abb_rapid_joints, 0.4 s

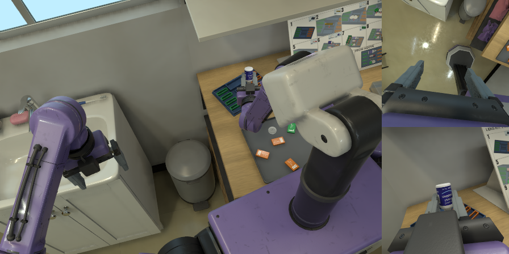R joints 108 -12 8 90 -111 -92 -167, 656 -223 928, 89 -45 -3, -45 -89 0, 31. L joints 159 80 60 120 9 -158 -67, 340 341 1205, 0 0 -100, 0 -100 0, 94. Torso joints 768. Base. Camera -71 197 1827, 56 -12 -82, -39 -91 -14
T_ROB_R: MoveAbsJ [108.0,-12.0,8.0,89.7,-110.6,-92.3,-167.4], vmax, fine, tool0;
T_ROB_R: g_MoveTo 30.5;
T_ROB_L: MoveAbsJ [158.5,79.7,60.1,119.9,9.1,-158.2,-66.8], vmax, fine, tool0;
T_ROB_L: g_MoveTo 94.0;
Set_torso [768.4];
Set_base [0.0,0.0,0.0];

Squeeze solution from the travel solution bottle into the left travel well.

T_ROB_R: g_MoveTo 1.0;
